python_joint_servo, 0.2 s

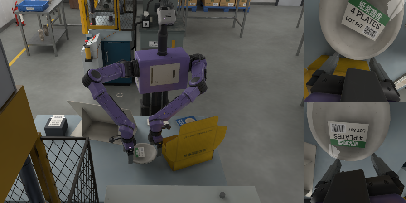R joints 115 51 36 101 -63 -63 -39, 489 -312 899, 1 -1 -100, 99 11 0, 94. L joints 91 -16 62 59 -51 -80 12, 467 -139 898, 0 2 -100, -99 -14 0, 94. Torso joints 825. Base. Camera 1604 -453 2047, -80 20 -56, 23 97 1
right.servo_j([2.006, 0.888, 0.620, 1.770, -1.098, -1.104, -0.688])
right.gripper.move(0.094)
left.servo_j([1.588, -0.271, 1.088, 1.038, -0.897, -1.395, 0.210])
left.gripper.move(0.094)
torso.move(0.825)
base.move(0.000, 0.000, 0.000)

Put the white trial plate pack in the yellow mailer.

right.servo_j([2.137, 0.902, 0.623, 1.843, -1.002, -1.211, -0.652])
left.servo_j([1.706, -0.194, 1.141, 1.171, -0.832, -1.445, 0.244])
